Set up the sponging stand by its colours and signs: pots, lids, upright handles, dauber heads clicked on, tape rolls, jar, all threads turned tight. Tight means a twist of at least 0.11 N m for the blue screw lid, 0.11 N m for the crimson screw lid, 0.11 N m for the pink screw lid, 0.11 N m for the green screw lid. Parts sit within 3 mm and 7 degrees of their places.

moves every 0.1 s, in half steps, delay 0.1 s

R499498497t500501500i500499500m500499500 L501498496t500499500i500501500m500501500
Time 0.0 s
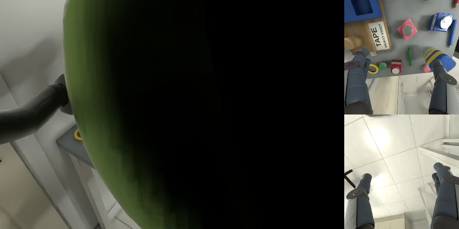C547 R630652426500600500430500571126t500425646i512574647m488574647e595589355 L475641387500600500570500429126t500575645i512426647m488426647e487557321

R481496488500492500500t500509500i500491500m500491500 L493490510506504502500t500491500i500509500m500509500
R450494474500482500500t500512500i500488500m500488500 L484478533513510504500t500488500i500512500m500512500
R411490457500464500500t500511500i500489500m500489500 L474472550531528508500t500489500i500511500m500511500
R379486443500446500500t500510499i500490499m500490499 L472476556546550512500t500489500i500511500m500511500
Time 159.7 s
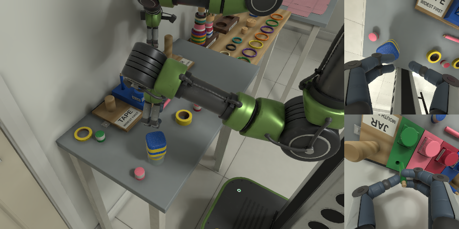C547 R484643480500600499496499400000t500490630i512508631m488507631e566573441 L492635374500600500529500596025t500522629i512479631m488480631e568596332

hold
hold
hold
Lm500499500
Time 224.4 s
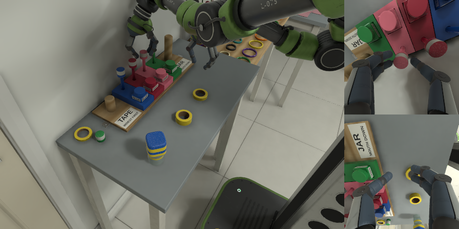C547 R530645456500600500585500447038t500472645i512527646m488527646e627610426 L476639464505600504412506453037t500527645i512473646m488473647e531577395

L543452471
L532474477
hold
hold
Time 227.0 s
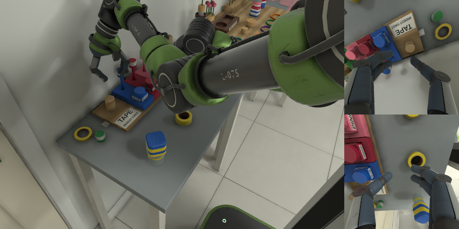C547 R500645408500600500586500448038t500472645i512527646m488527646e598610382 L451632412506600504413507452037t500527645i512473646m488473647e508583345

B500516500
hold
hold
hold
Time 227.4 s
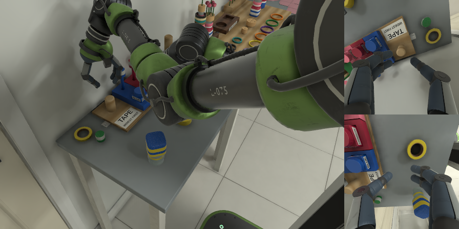C547 R500645407500600500585500448038t500472645i512527646m488527646e596610378 L451632411505600503412506452037t500527645i512473646m488473647e506583342

hold
hold
hold
L518496470502500501500t500508500i500492500m500493500 B500500500
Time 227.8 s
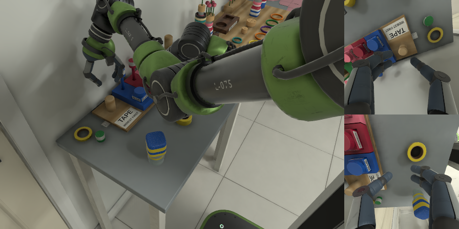C547 R500645407500600500586500448038t500472645i512527646m488527646e596610378 L451633411505600504413506452037t500527645i512473646m488473647e506583342

L540494447504502501500t500516500i500485500m500485500
L566492416507504504500i500486500
L584490392511506505500
L595490372515508507500t500503500
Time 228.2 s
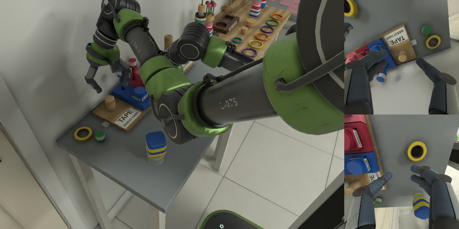C547 R500645408500600500585500448038t500472645i512527646m488527646e597610378 L459632400503600507412506454065t500542645i512460647m488460647e513594330

L597490365517508507500
L598490361518510508500
R495500496500502500500 L599490363518510508500
R469506484500510500500 L599490363518510508500
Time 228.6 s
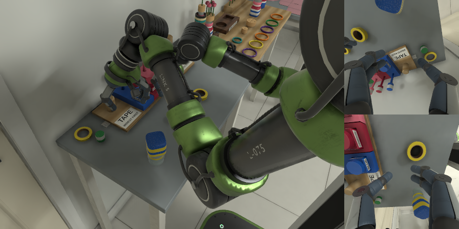C547 R499645407500600500585500447038t500472645i512527646m488527646e596610378 L477630376499598519409507460067t500543645i512458646m488459647e528607305

R436514470500520500500 L599490365517510507500
R396524451500538500500 L599490365517508507500
R365530437502554501500 L593490370515508507500
R344532428502568501500 L580490387511506504500
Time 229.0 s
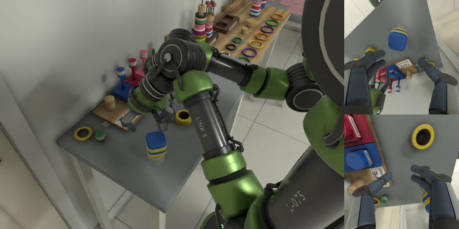C547 R483650399501600500571499430038t500472645i512527646m488527646e583609380 L492628355495596528407506465067t500543645i512458646m488459647e542610277

R339532426502576501500 L564492411508504502500
R341530427501576503500 L541494444
R348530431501570503500
R370526440501558503500
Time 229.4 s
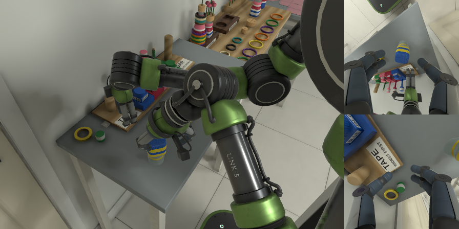C547 R456655388501600500537500407038t500472645i512527646m488527646e552599377 L498627345495595530406506466067t500543645i512458646m488459647e547607261

R394522450501542503500
R433514466501526503500
R466506481
hold
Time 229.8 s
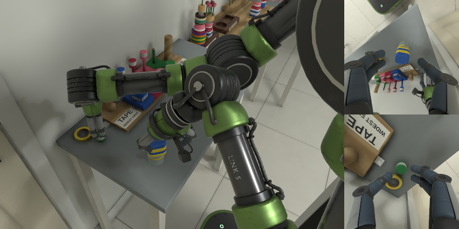C547 R444658382500600501523501403038t500472645i512527646m488527646e534586372 L498628345495595530406506466067t500543645i512458646m488459647e548606261

hold
hold
hold
L502500501
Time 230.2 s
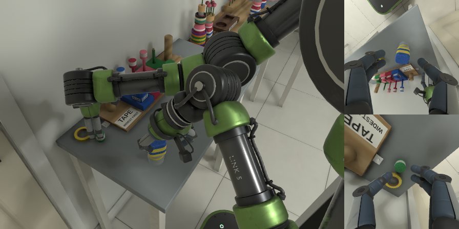C547 R444658382500600501523501403038t500472645i512527646m488527646e533585372 L499627345495595530406506466067t500543645i512458646m488459647e548606261

hold
R504498501 L504502501
hold
hold
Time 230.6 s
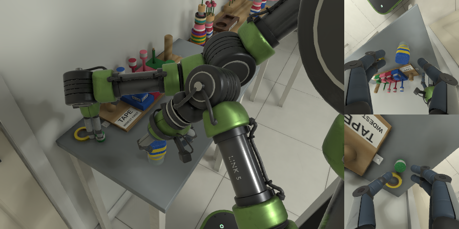C547 R444658382500600501523501403038t500472645i512527646m488527646e533586372 L499628345495595530406506466067t500543645i512458646m488459647e548606260

hold
R505514506
R505528510498502499500
R506540508
R505542506
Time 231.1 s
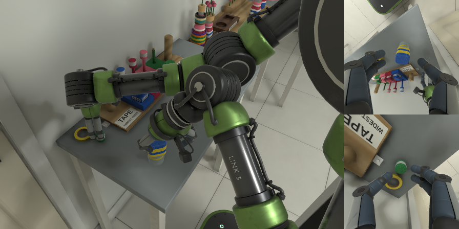C547 R445662383500600500522500402038t500472645i512527646m488527646e532585373 L499628345495595530406506466067t500543645i512458646m488459647e548606260

R503538503500500500500
R502532501
R504520499
hold
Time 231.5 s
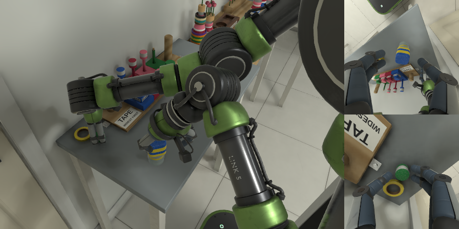C547 R445667384500600500522500402038t500472645i512527646m488527646e530582373 L499628345495595530406506466067t500543645i512458646m488459647e548606260

hold
hold
hold
R502498501t500504500i500496500m500497500
Ri500495500m500496500
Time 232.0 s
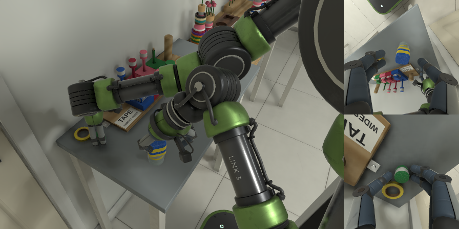C547 R445668383500600500522500402034t500474645i512525646m488525646e530582373 L499628345495595530406506466067t500543645i512458646m488459647e548606260

Rt500505500m500496500
Rt500504500i500495500m500496500
Rt500504500i500495500m500496500
Rt500504500m500496500
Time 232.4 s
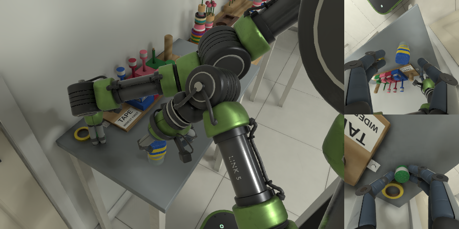C547 R445668383500600500522500402025t500478645i512520647m488521646e530582373 L499628345495595530406506466067t500543645i512458646m488459647e548606260

Rt500499500i500500501m500496500
Rt500499500i500501500m500496500
Rm500496500
Rt500508498i500494498m500497499
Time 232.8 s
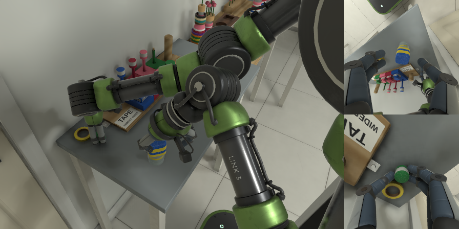C547 R445668383500600500522500402024t500477646i512521647m488517647e530582373 L499628345495595530406506466067t500543645i512458646m488459647e548606260

Rt500518494i500486496m500491497
Rt500516494i500487496m500491496
R504494501t500516493i500486495m500488495
R508472507t500518492i500483494m500485494
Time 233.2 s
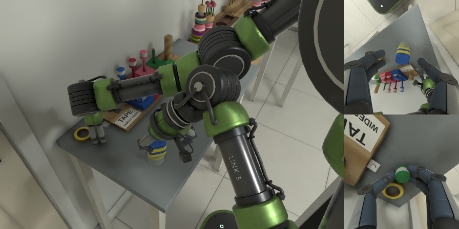C547 R445667383500600500522500402020t500481644i512519646m488518646e530582373 L499628345495595530406506466067t500543645i512458646m488459647e548606260

R516444516t500519492i500482493m500484494
R537414537500504500500
R558392556500506500500t500520491i500481492m500483493
R572380571498508499500t500523489i500478491m500480492
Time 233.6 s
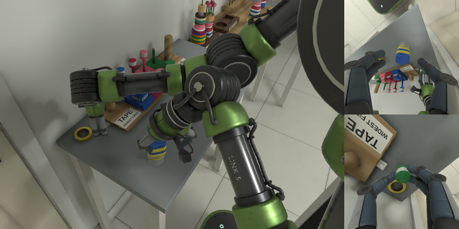C547 R449656388500600500521500402019t500482644i512519646m488518646e538590375 L499628345495595530406506466067t500543645i512458646m488459647e548606260

R580376580498508499500t500526487i500476490m500478490
R583382591498510499500t500527487m500477490
R583394602499512497500i500475489
R582414618499512497500t500526487
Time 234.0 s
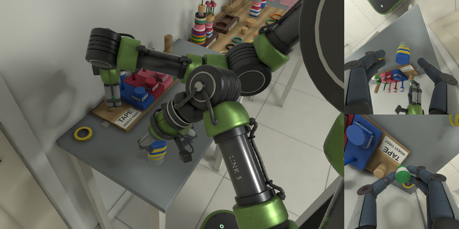C547 R461637402500600499515499401019t500482644i512519646m488517646e549597381 L499628345495595530406506466067t500543645i512458646m488459647e548606261

R580434634499512497500
R574460645501512498500
R569478654501514498500
R562492656500514500500t500523489i500477490m500480491
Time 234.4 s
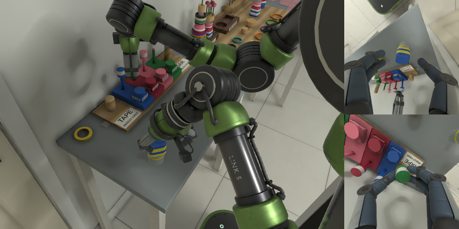C547 R473629425500600498508498400019t500482644i512519646m488517646e554600389 L499628346495595530406506466067t500543645i512458646m488459647e548606261

R557500660500514500500i500478491
R541506662500512500500t500518493i500482493m500484494
R528512664500510500500
R517516665500510500500t500519492i500481492m500483493
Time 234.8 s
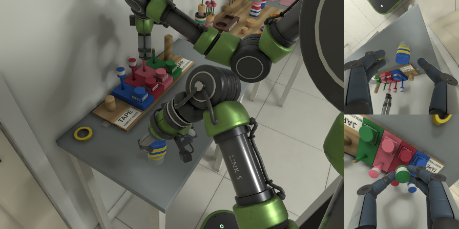C547 R481630451500600497501497400019t500482644i512519646m488517646e555598399 L499628346495595530406506466067t500543645i512458646m488459647e548606260

R510518660500508500500t500523490i500478491m500481492 L502500501
R506516640500508500500t500525488i500476490m500479491
R505512613t500527487i500475489m500477490
R503506570
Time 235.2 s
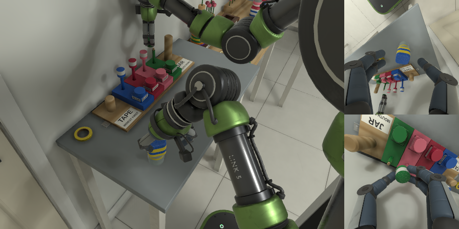C547 R482633475501600496497496400019t500482644i512519646m488517646e550592411 L499628346495595530406506466067t500543645i512458646m488459647e548606261

Rt500526487
Rt500524489i500477490m500479491
R502498501t500518493i500482493m500484494
hold
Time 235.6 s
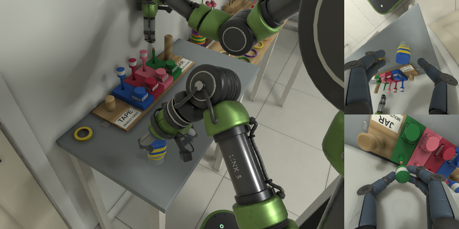C547 R482633480500600497496497400019t500482644i512519646m488517646e550590413 L499628346495595530406506466067t500543645i512458646m488459647e548606260

hold
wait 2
R501498496
hold
hold
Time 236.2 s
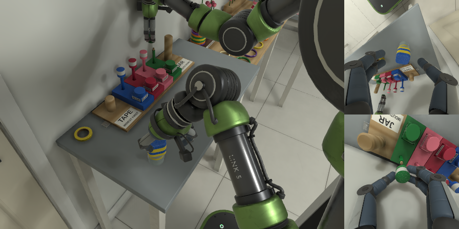C547 R482633480500600497496497400019t500481644i512519646m488517646e550590413 L499628346495595530406506466067t500543645i512458646m488459647e548606261

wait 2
R509504499499500502500
R517508499497500503500
R517516499
R511520499
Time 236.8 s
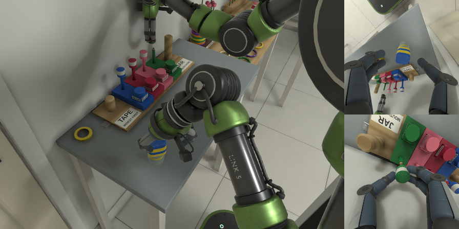C547 R483634480499600496496496400019t500481644i512519646m488517646e551591413 L499628346495595530406506466067t500543645i512458646m488459647e548606261

R505526497
R503528497
R503526499
R503524499
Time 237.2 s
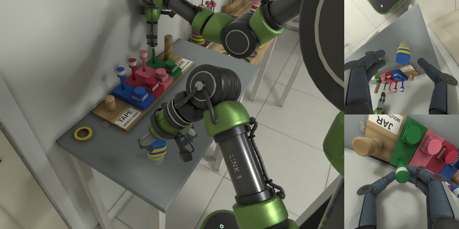C547 R484639480499600495496495400019t500481644i512519646m488517646e552592412 L499628346495595530406506466067t500543645i512458646m488459647e548606261

R503520499
R503520499
R503524499
R503532497t500521491i500480492m500482492
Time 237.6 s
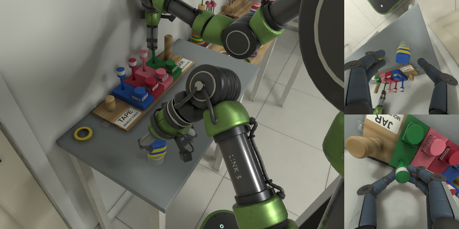C547 R484642480499600496497496400019t500482644i512518646m488517646e552592412 L499628346495595530406506466067t500543645i512458646m488459647e548606261

R503538497t500524490i500477491m500479491
R503540497t500528486
R503538497i500477491m500479491
Rt500527486
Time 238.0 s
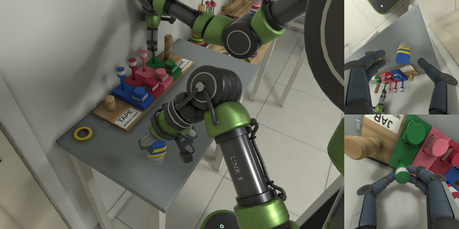C547 R484643480498600496497496400018t500482644i512519646m488517645e552592412 L499628345495595530406506466067t500543645i512458646m488459647e548606261

R505532497
R505530497
R505522497
R505512497
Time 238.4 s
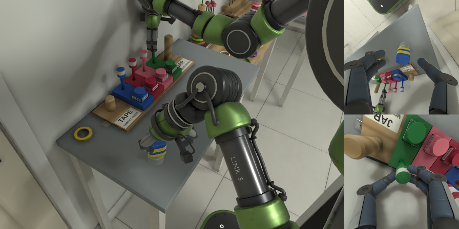C547 R484643480498600496497496400018t500483643i512519645m488517645e552592412 L499628345495595530406506466067t500543645i512458646m488459647e548606261

R505504497
R503498497
R503498497
hold
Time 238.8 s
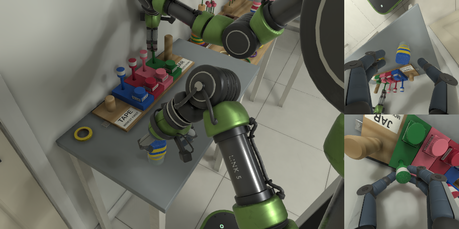C547 R484643480499600495496495400018t500483643i512519646m488518646e552592412 L499628346495595530406506466067t500543645i512458646m488459647e547607261

hold
hold
hold
Rt500521491i500479492m500482493
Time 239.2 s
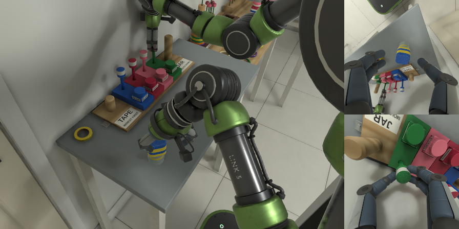C547 R484643479499600495496495400018t500483643i512519646m488518646e552592412 L499628346495595530406506466067t500543645i512458646m488459647e547606261

Rt500511496i500489497m500490497
Rt500501500i500499500m500499500
Rt500499500i500501500m500501500
Rt500498500i500503500m500503500
Rt500497500i500504500m500503500
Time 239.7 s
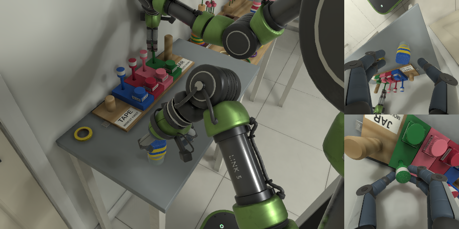C547 R484643480499600495496495400023t500480644i512521647m488520646e552592412 L499628346495595530406506466067t500543645i512458646m488459647e547606261

Rt500495500i500505500m500506500
Rt500493501i500505500m500506500
Rt500495501i500503500
Rt500497501
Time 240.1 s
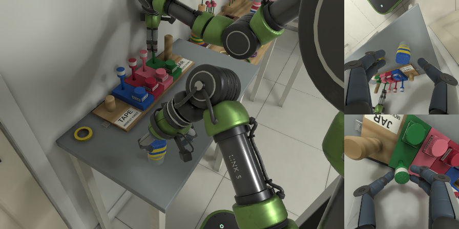C547 R484643480499600495496495400036t500473645i512527647m488526646e552592412 L499628346495595530406506466067t500543645i512458646m488459647e548606261

hold
L505498512502502501500
Rt500499500 L511498539504506499500
R506484500 L520500576506508500500
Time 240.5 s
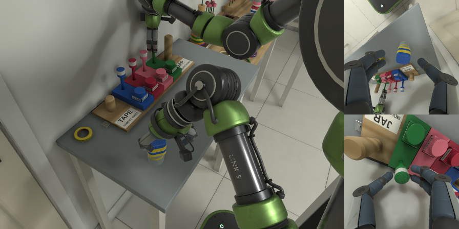C547 R484643479499600495496495400037t500473645i512527647m488527646e552592412 L500628349496595531406507468067t500543645i512458646m488459647e547607262

R513462500 L528500611509508499500
R542458499500496500500 L533500634511504497500
R589476497503488499500 L536500645512500495500
R629502496503480499500 L539508649508494494500
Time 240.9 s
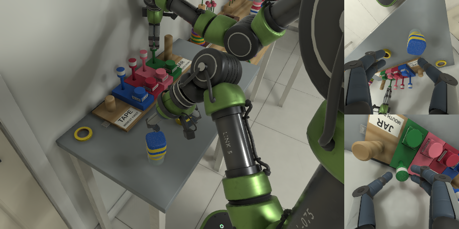C547 R492638480499600496500496400038t500472645i512527647m488527646e556595410 L504628371498593537405510470067t500543645i512458646m488459647e540610276

R653518493504474499500 L539522649502490492500
R659524493504472499500 L537548637492488491500
R659528493506472500500 L530580618480484492500
R642526494504476499500 L523606600466484494500
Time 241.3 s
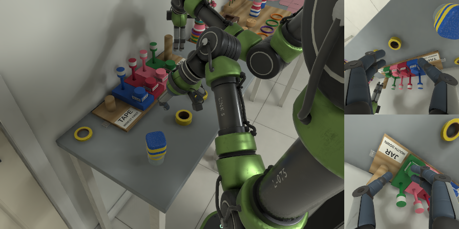C547 R518642479500600499516499401038t500472645i512527647m488527646e575605401 L510638393499595531408511462067t500543645i512458646m488459647e537609298

R619522495504482499500 L519622586458484495500
R583514495503488499500 L517614572455486496500
R547508496 L514594555457490497500
L512564535467494498500
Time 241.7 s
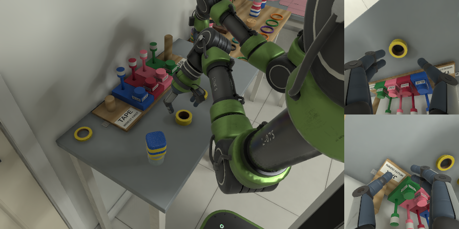C547 R531645479500600500522500402038t500472645i512527647m488527646e585608394 L513654404500600509411504454067t500543645i512458646m488459647e535602321

hold
hold
hold
L501500496
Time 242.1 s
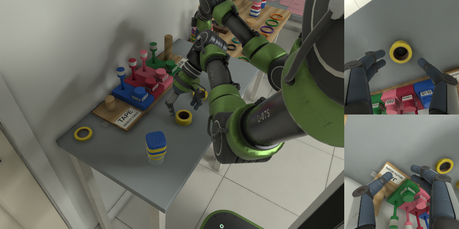C547 R531645479500600500522500403038t500472645i512527647m488527646e585608393 L513658406500600501412500453067t500543645i512458646m488459647e535599328

hold
hold
hold
hold
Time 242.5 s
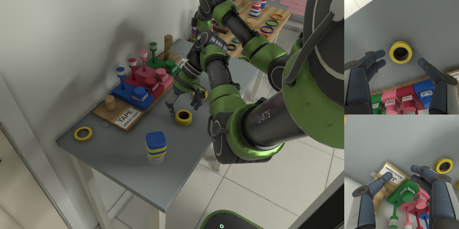C547 R531645479500600500522500403038t500472645i512527647m488527646e585608393 L513659407500600501412501453067t500543645i512458646m488459647e535599328

L499498496
L498498493
R501498496
L499498496
